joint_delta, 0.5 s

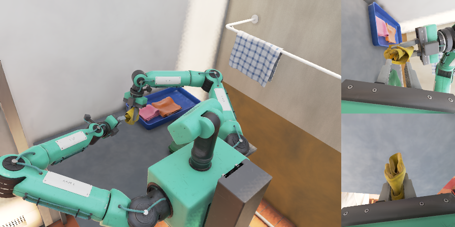R joints 108 33 -96 96 -62 81 -48, 575 -77 225, -10 28 -96, -94 -33 0, 20. L joints 121 44 -121 123 -19 -1 -173, 544 9 261, 34 -89 -31, -30 -41 86, 29. Torso joints 537. Base. Camera -314 552 1100, 55 -57 -61, -66 -74 9

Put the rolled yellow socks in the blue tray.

R512581478510449502472499 L502537495519505513513581 B500500500
